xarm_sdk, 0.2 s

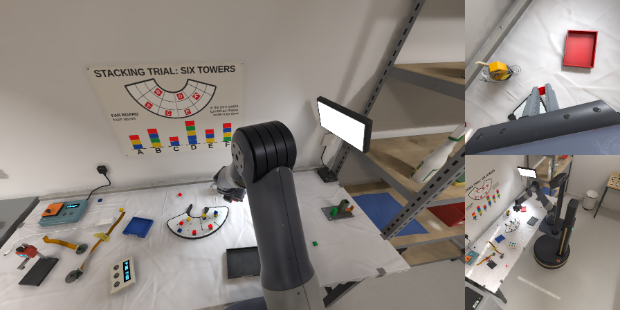R 549 56 94, 32 -21 -92, -57 -82 0, 14. Base. Head -8 38. Camera 27 142 758, 78 -11 -62, -14 -99 0
arm.set_servo_cartesian([548.5, 56.2, 93.8, -179.7, -22.4, -34.9])
arm.set_gripper_position(106)
base.move(0.0, 0.0, 0.0)
head.move(-7.9, 37.9)

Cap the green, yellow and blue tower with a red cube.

arm.set_servo_cartesian([538.5, 107.1, 92.9, -179.7, -22.1, -34.4])
arm.set_gripper_position(0)
